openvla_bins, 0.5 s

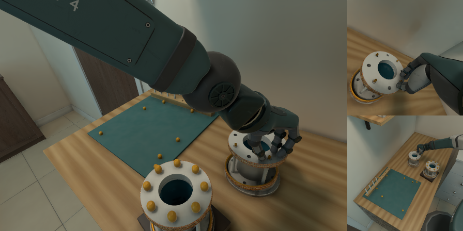R 199 74 361, 25 79 55, 93 -36 9, 18, tips 15 27 124, 21 60 127, 4 61 125. Base. Camera 425, -13 -81 -57

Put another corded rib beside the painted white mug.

128 128 128 128 128 128 58 128 131 128 128 126 127 128 128 128 128 128 128
